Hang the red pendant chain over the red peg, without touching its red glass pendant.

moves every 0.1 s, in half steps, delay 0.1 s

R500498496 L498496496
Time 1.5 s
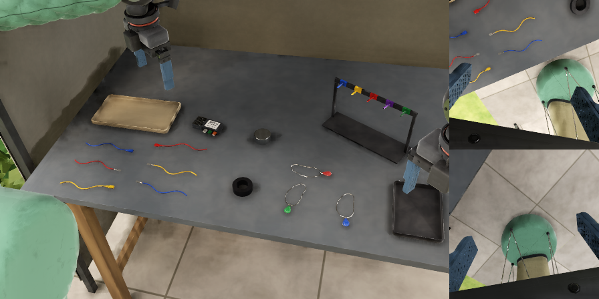C544 R576653375500600500560500420110e607617254 L450652477500600500560500420110e325610461

L498502496
L496510496500504500495
L494522496500508500500
L493536493500510500490
L489554491500514500500
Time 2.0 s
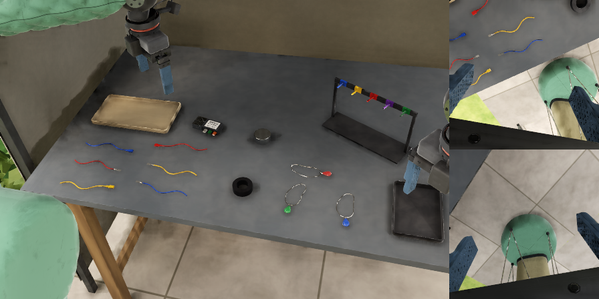C544 R576653375500600500560500420110e607617254 L450657477500600500556500417100e325616462

L487572489500518500493e494534504
L485584489502522500500e491502493
L483590487502524500493e489490491
L485594485500526500500
L491592487500526500493
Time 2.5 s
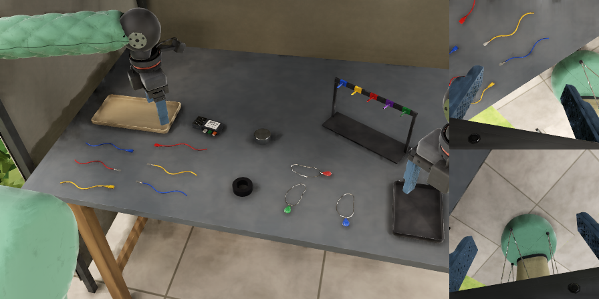C544 R576653375500600500560500420110e607617254 L447681474500600500538500407086e321618460

L503590492500526500500
L518576495500526500491
L530556496500524498500
L536538497502522498500
R498496494 L538524497502520500500e546674528
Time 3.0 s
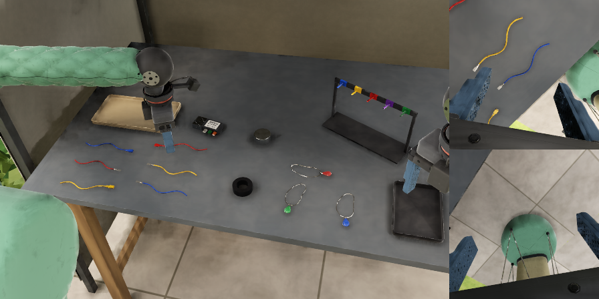C544 R576654375500600500560500420110e607617254 L453700474500600500515500401070e326641466

L546522498500520500491e564668525
L560516501502522500500e582656525
L570516502502524500491e596642524
R500498498 L582514503500526500500
L594514504500530500491
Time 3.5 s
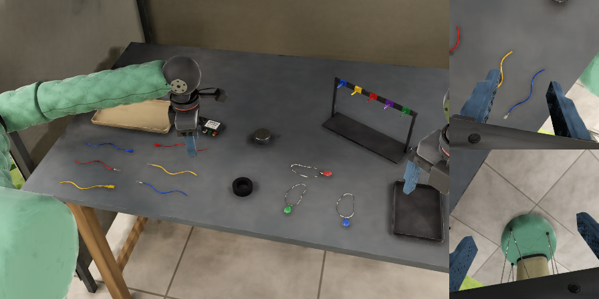C544 R576653375500600500560500420110e607617254 L470706475500600499493499400052e347678472

L598516504502532500500
L600518504502532500490
L600516504502532500500e615546513
L600516504502532498491e605506521
L596516504502532498500e590472527
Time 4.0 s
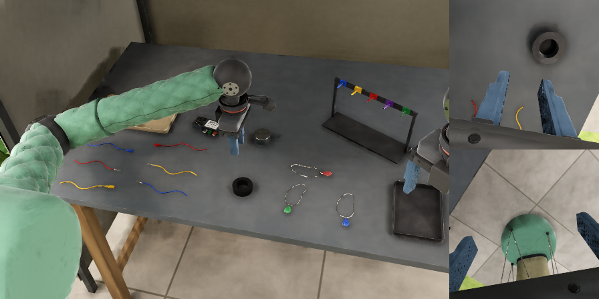C544 R576653375500600500560500420110e607616254 L498712476500600500463500407024e377692477

L596518506500532498494e588456529
L590520507500530498500e587476517
L586526507500528498496e588504505
L572532504500526498500
L556534503502522498500
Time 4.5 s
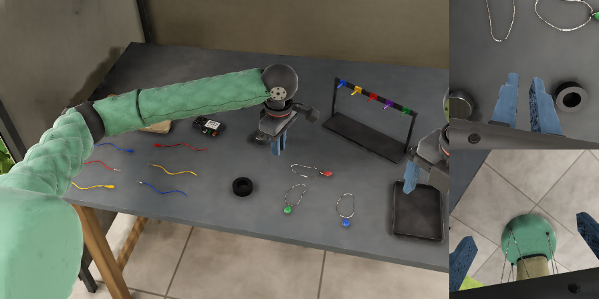C544 R576654375500600500560500420110e607617254 L523719478500600499438499422014e399688481

L542532501502516498500
L528528500500512500500
L516522497500508500500
L508514497500504498500
L504506498
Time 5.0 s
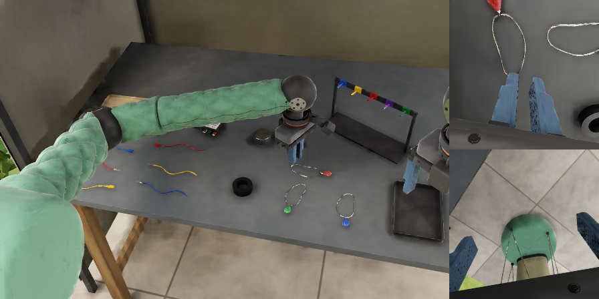C544 R576653375500600500560500420110e607616254 L530727478500600500430500429014e405691479

hold
L500498498502500500500
L498496498
hold
hold
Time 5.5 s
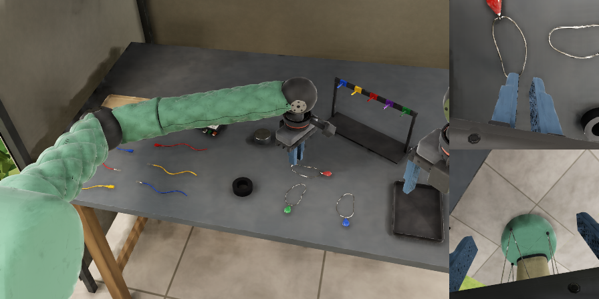C544 R576653375500600500560500420110e607616254 L531727479500600500430500429014e405691479

hold
L498494496
L498492496
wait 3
L500502498
L500510498
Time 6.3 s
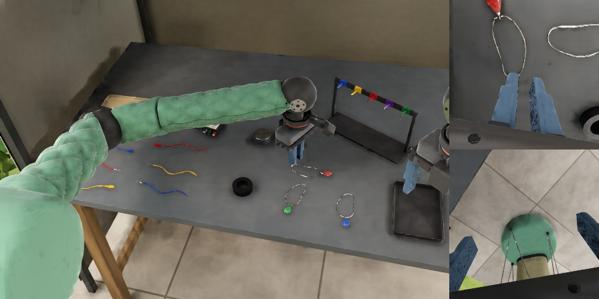C544 R576653375500600500560500420110e607616254 L531727478500600500430500429014e405691479

L500522498
L500530498
L500534498
L500534498
L500526498
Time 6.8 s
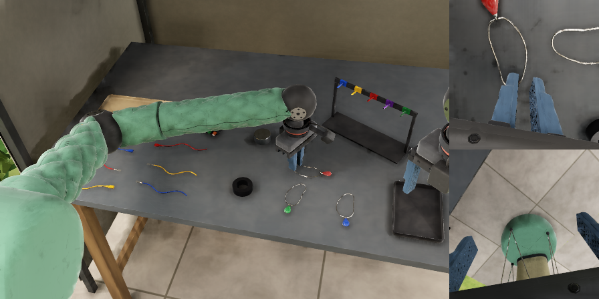C544 R576653375500600500560500420110e607616254 L531735479500600500430500429014e405694478

L500518498
L500510498
L500504498
hold
hold
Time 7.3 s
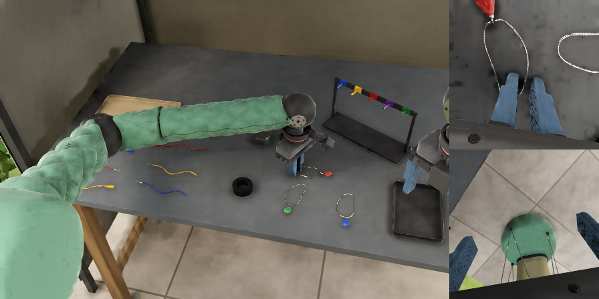C544 R575653375500600500560500420110e607616254 L531739479500600500430500429014e405695478

L500502496500500500486
hold
hold
hold
L500500498
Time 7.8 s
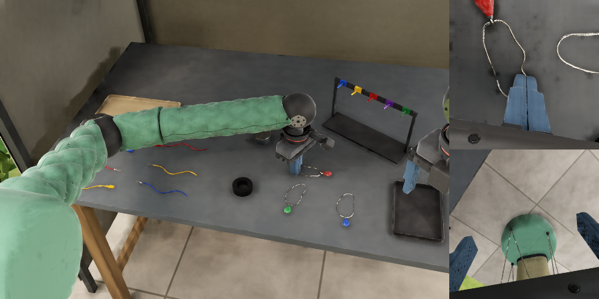C544 R576653375500600500560500420110e607617254 L531739479500600500430500429000e405695477

L500498498
L502494498
L504486496
L508476497
L514466495
L521460494
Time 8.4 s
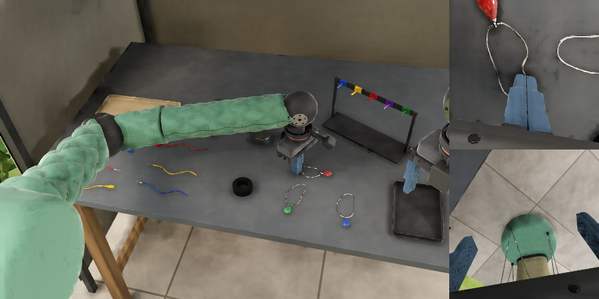C544 R576653375500600500560500420110e607616254 L532736479500600500430500429000e407694478

L529456492
L533452493
L535450493
L537446493
L533444493
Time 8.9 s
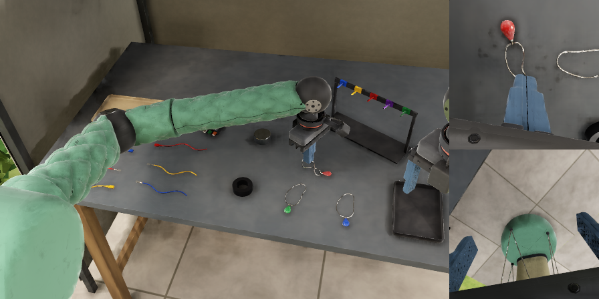C544 R576653375500600500560500420110e607616254 L541724477500600500430500429000e418691478

L527444492e544464506
L519440493e533446513
L512436495e529454510
L506440496e525460508
L504444498e519454510
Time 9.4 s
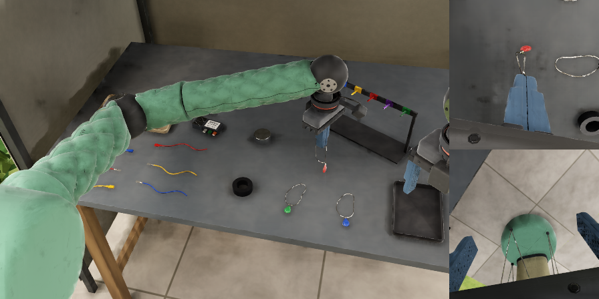C544 R576653375500600500560500420110e607616254 L547709476500600500430500429000e424679481

L504452498e517460507
L502462498e516466505
L500474496498498500500e516474503
L500480498e512478503
L500490498500500500500e512486501
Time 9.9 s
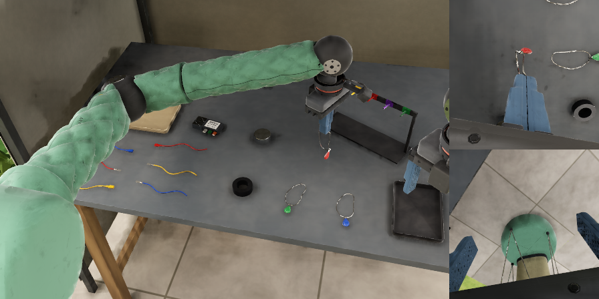C544 R576653375500600500560500420110e607616254 L548699476500600499430500428000e424669484

Le514500497
hold
hold
hold
hold
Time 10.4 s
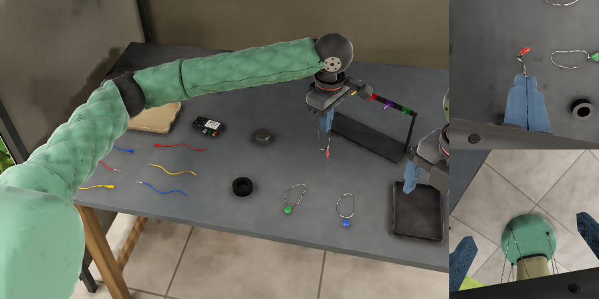C544 R576653375500600500560500420110e607616254 L548698476500600500430500428000e424668484

hold
hold
hold
hold
hold
